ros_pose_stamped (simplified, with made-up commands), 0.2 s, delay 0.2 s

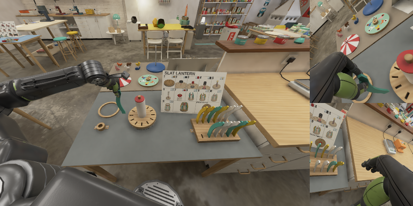R 350 -340 1197, 1 0 -100, 97 -25 1, 96, tips 15 -12 123, 21 106 124, 4 106 125, -13 107 122, -28 104 102. L 451 345 1034, 1 1 -100, -94 -35 -1, 0, tips 15 -38 124, 17 -54 125, 7 -45 62, -10 -42 56, -22 -42 51. Base. Head 17 46. Camera 98 24 1410, 67 21 -72, 30 -96 0
right_pose: {position: {x: 0.3499, y: -0.3401, z: 1.1970}, orientation: {x: 0.792, y: 0.611, z: 0.002, w: 0.004}}
right_gripper: {position: 0.0960}
right_thumb: {thumb_x: 0.0150, thumb_y: -0.0120, thumb_z: 0.1231}
right_index: {index_x: 0.0211, index_y: 0.1057, index_z: 0.1242}
right_middle: {middle_x: 0.0040, middle_y: 0.1063, middle_z: 0.1253}
right_ring: {ring_x: -0.0125, ring_y: 0.1067, ring_z: 0.1216}
right_little: {little_x: -0.0281, little_y: 0.1044, little_z: 0.1022}
left_pose: {position: {x: 0.4513, y: 0.3454, z: 1.0336}, orientation: {x: -0.822, y: 0.570, z: -0.003, w: 0.006}}
left_gripper: {position: 0.0000}
left_thumb: {thumb_x: 0.0148, thumb_y: -0.0385, thumb_z: 0.1239}
left_index: {index_x: 0.0165, index_y: -0.0544, index_z: 0.1253}
left_middle: {middle_x: 0.0065, middle_y: -0.0448, middle_z: 0.0625}
left_ring: {ring_x: -0.0100, ring_y: -0.0423, ring_z: 0.0560}
left_little: {little_x: -0.0220, little_y: -0.0419, little_z: 0.0505}
base: {forward: 0.0000, left: 0.0000, turn_left: 0.000}
head: {pan: 0.300, tilt: 0.799}

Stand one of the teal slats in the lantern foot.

right_pose: {position: {x: 0.3506, y: -0.3409, z: 1.1965}, orientation: {x: 0.792, y: 0.611, z: 0.002, w: 0.004}}
left_pose: {position: {x: 0.4710, y: 0.3098, z: 1.0200}, orientation: {x: -0.839, y: 0.543, z: 0.001, w: 0.026}}
left_thumb: {thumb_x: 0.0159, thumb_y: -0.0484, thumb_z: 0.1198}
left_index: {index_x: 0.0180, index_y: -0.0428, index_z: 0.1204}
left_middle: {middle_x: 0.0065, middle_y: -0.0448, middle_z: 0.0624}
left_ring: {ring_x: -0.0105, ring_y: -0.0418, ring_z: 0.0567}
left_little: {little_x: -0.0216, little_y: -0.0419, little_z: 0.0504}
base: {forward: 0.0001, left: 0.0001, turn_left: 0.000}
head: {pan: 0.298, tilt: 0.799}
